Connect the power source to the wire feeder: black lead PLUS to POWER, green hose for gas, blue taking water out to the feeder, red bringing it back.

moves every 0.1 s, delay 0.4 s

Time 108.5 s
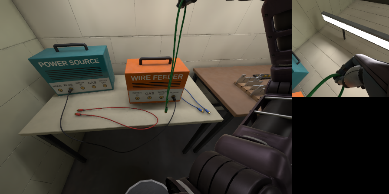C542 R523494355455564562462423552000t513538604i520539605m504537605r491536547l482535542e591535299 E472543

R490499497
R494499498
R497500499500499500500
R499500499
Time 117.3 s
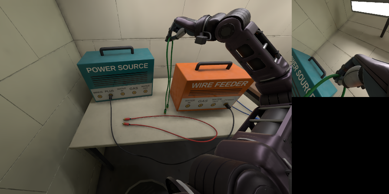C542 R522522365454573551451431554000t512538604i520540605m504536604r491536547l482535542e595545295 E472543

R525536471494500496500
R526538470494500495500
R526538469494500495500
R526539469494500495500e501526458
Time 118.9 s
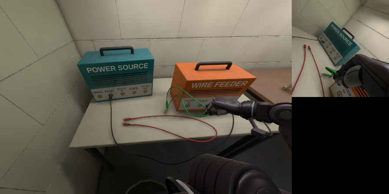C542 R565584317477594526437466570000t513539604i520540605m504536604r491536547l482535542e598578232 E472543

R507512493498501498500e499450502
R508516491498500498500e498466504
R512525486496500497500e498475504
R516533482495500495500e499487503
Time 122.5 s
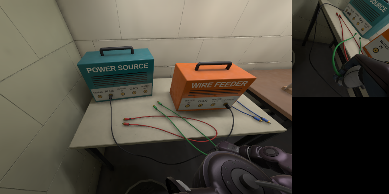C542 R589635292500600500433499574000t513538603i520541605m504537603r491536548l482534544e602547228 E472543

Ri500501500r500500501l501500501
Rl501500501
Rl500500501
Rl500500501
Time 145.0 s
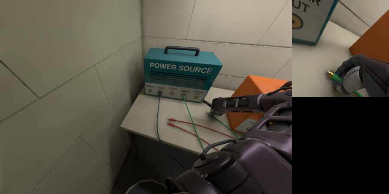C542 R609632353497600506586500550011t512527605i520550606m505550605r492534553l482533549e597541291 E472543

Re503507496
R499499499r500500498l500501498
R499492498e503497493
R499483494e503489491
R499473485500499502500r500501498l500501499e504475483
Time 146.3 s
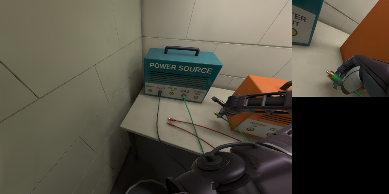C542 R609615338490599506584505554010t512527605i520550606m505550605r492535548l482535543e599522274 E472543

R505483472497502504500
R503492479496502505500
R505493481498503503500e459481568
R507491482499503502500e461492572
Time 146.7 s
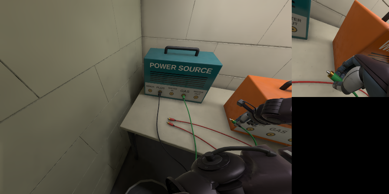C542 R609599314479598503582515556010t512527605i520550606m505550605r492535547l482536542e589501257 E472543

R510489480499504501500e474502553
R516490466498510505500e492508531
R527490453498518507500e507513516
R534496451500524507500e519517505
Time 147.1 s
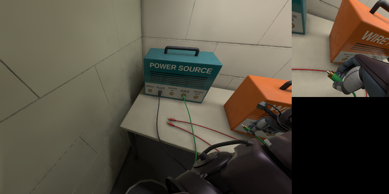C542 R611594303473596501582523552010t512527605i520550606m505550605r492536547l482536542e575490271 E472543

R537503458502528505500
R537511471504529501500
R537519485506528497500
R534527500507524495500
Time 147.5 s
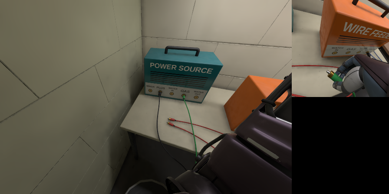C542 R617590292470595503586526543010t512527605i520550606m505550605r492536547l482536542e570492285 E472543

R532532512506520494500
R528534522506517494500
R524534527505513494500
R520533528504511494500
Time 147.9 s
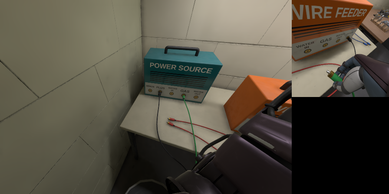C542 R634593278470593522595530505010t512527605i520550606m505550605r492536547l482536542e581500284 E472543

R519531528504510495500
R517528526504508495500
R514524523503507496500
R509518517502505497500
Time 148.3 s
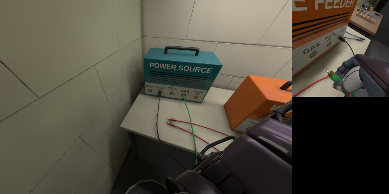C542 R647607285484592535596523484010t512527605i520550606m505550605r492536547l482536542e589511283 E472543

R506511510502503498500
R502505505
R500502502500501499500
hold
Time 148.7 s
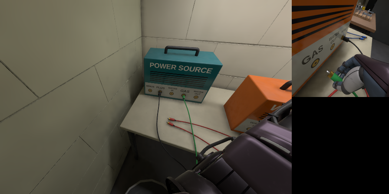C542 R655618295494591541595519473010t512527605i520550606m505550605r492536547l482536542e594523287 E472543

hold
hold
R498499500
R499499501
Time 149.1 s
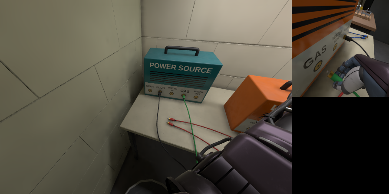C542 R657622297497590543594517471010t512527605i520550606m505550605r492536547l482536542e595527289 E472543

R501498506501499500500
R503498512
R505498515500499500500
R504498514
R502498510
R501499507
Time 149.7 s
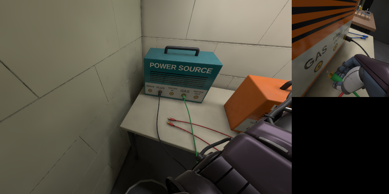C542 R658622298497590543594517471010t512527605i520550606m505550605r492536547l482536542e595527288 E472543

hold
R499497504
R499496503
R499494502t506522492r499501500
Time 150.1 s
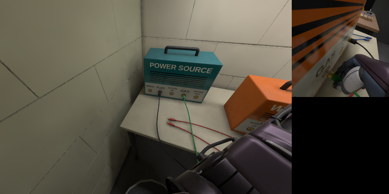C542 R660621303496590542594517472010t511527605i520550606m505550605r492536547l482536542e596527286 E472543

R499494502
R499494502
hold
R498499502
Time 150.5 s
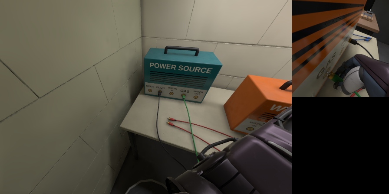C542 R660621304496590542594517471010t509527604i519549606m505550605r492536547l482536542e596527286 E472543

hold
Rt507522492m500489495
hold
hold
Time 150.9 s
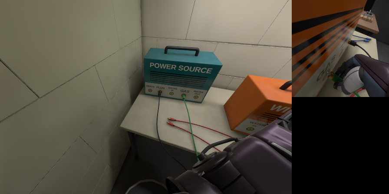C542 R661619304496590543594517472010t510527604i519549606m505550605r491536547l482536542e596525284 E472543

R497500499
R495500495
R495500493
R495500492
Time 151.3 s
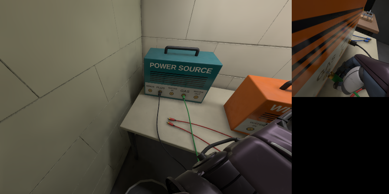C542 R661619304496590543594517472010t510527604i520549605m505550605r491536547l482536542e596525285 E472543

R496499494i498488495m499492496
hold
hold
hold
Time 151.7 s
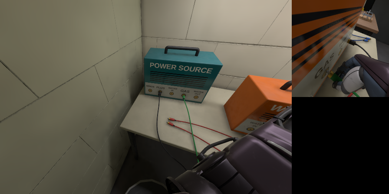C542 R660619302496590543594517472010t513526605i520549606m505549605r491536547l482536542e596525285 E472543

hold
hold
hold
R497500500
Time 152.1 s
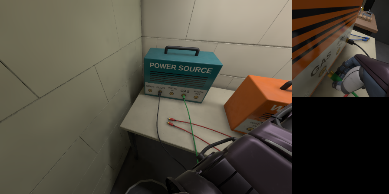C542 R659619301496590543594517472010t513526605i520550606m505549605r491536547l482536542e595525286 E472543

hold
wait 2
R499501502499498500500t502522491
R500504505499496500500
R500504507499495500500
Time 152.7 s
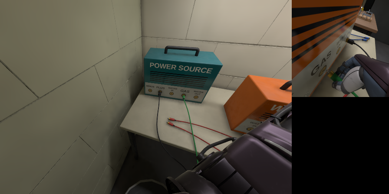C542 R659619301496590543594517472010t513526605i520550606m505549605r491536547l482536542e595525286 E472543

R500503508499497500500
R500501507
R500500505
R500498504
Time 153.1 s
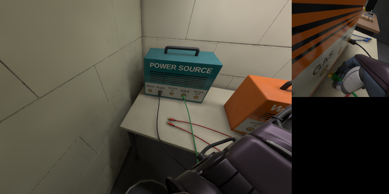C542 R659620302494591542595517475010t513526605i520550606m505549605r491536547l482536542e596526286 E472543

R499498503
R499496503e499500502
R499494502e499498501
R499493502e500497498
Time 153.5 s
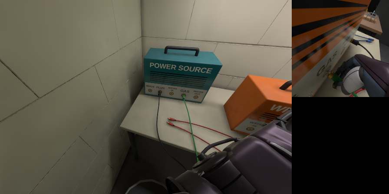C542 R660621304494591541596517476010t511526604i520549605m505549605r491536547l482536542e597527285 E472543

R499494501e501497496
hold
R498499502
hold
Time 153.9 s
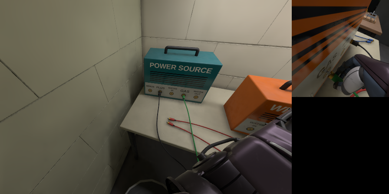C542 R661620304494591541596517476010t510527604i520549605m505550605r491536547l482536542e597527285 E472543

hold
hold
R496499498t507522492i498489496m500490495
R495499495
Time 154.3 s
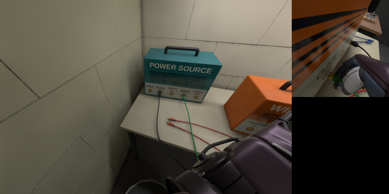C542 R661619304494591541596517476010t510527604i520549605m505550605r491536547l482536542e597526284 E472543

R494500492
R495500492
R496500494
Rt502522491m499492496
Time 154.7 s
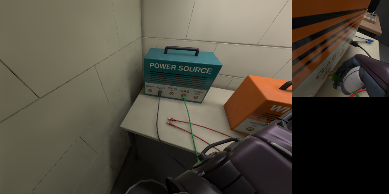C542 R660619303494591541596517476010t512526604i520549605m505550605r491536547l482536542e597526284 E472543

hold
hold
R498503502499499500500
R499506504
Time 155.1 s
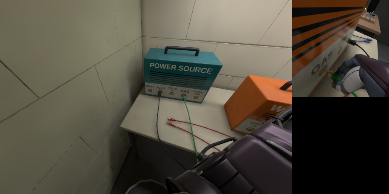C542 R659619301494591541596517476010t514526605i520550606m505549604r491536547l482536542e596525285 E472543

R500506506
R500503507
R500501507
R500500505t501522492i498487495m500492497
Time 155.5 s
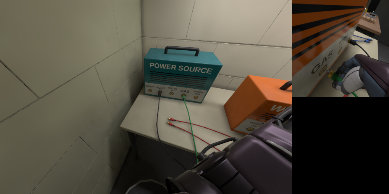C542 R659620301493591541596517477010t513527604i520550606m505549604r491536547l482536542e596526285 E472543

R499498503
R498497502
R498495502
R498494501
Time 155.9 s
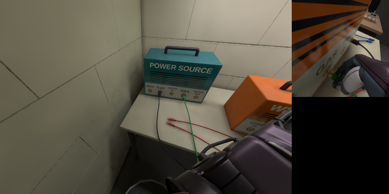C542 R660622303493591540596517477010t513527604i519550606m505549605r491536547l482536542e597528285 E472543

R499493501
R499493502
R498495502
hold
